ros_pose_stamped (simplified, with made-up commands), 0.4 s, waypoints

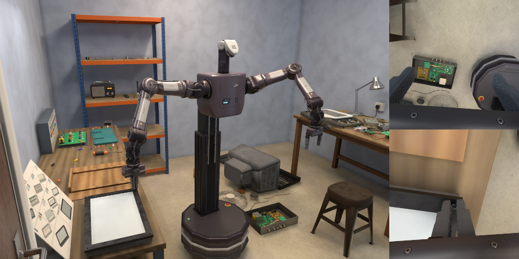R 215 -683 812, 0 0 -100, -5 100 0, 7. L 439 455 897, 0 0 -100, 0 -100 0, 110. Base. Camera 1491 -1095 1525, -82 50 -29, 52 85 0
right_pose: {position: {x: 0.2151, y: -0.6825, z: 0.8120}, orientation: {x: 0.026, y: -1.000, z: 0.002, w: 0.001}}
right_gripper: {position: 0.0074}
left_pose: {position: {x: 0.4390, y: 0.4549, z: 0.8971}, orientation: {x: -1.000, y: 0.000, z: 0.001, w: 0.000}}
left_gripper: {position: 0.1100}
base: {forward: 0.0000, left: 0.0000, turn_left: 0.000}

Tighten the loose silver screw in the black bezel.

right_pose: {position: {x: 0.2148, y: -0.6820, z: 0.8120}, orientation: {x: -0.247, y: -0.969, z: 0.000, w: -0.002}}
right_gripper: {position: 0.0000}
left_pose: {position: {x: 0.4391, y: 0.4550, z: 0.8970}, orientation: {x: -1.000, y: 0.000, z: 0.001, w: 0.000}}
